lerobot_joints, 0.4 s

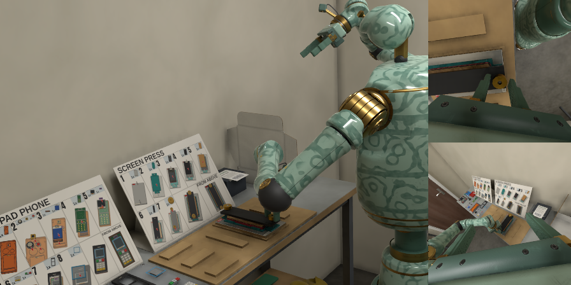R joints 105 39 -50 126 -116 92 24, 368 -36 1406, 47 68 -56, 74 -65 -17, 110. L joints 38 45 -54 116 94 -119 167, 372 218 920, 0 -1 -100, -94 33 0, 38. Torso joints 417. Base. Camera -635 1601 1705, 64 -71 -29, -76 -64 -8
{"right_j1.pos": 104.8, "right_j2.pos": 38.6, "right_j3.pos": -50.4, "right_j4.pos": 125.9, "right_j5.pos": -116.4, "right_j6.pos": 91.7, "right_j7.pos": 24.3, "right_grip.pos": 100, "left_j1.pos": 38.0, "left_j2.pos": 45.1, "left_j3.pos": -54.4, "left_j4.pos": 115.7, "left_j5.pos": 94.2, "left_j6.pos": -119.1, "left_j7.pos": 167.2, "left_grip.pos": 35, "t1.pos": 416.8, "forward.pos": 0.0, "left.pos": 0.0, "turn_left.pos": 0.0}

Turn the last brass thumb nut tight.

{"right_j1.pos": 104.7, "right_j2.pos": 38.6, "right_j3.pos": -50.5, "right_j4.pos": 125.9, "right_j5.pos": -116.4, "right_j6.pos": 91.7, "right_j7.pos": 24.3, "right_grip.pos": 100, "left_j1.pos": 37.7, "left_j2.pos": 44.7, "left_j3.pos": -53.8, "left_j4.pos": 115.4, "left_j5.pos": 94.3, "left_j6.pos": -119.5, "left_j7.pos": 157.6, "left_grip.pos": 22, "t1.pos": 417.5, "forward.pos": 0.1, "left.pos": -0.2, "turn_left.pos": 0.0}
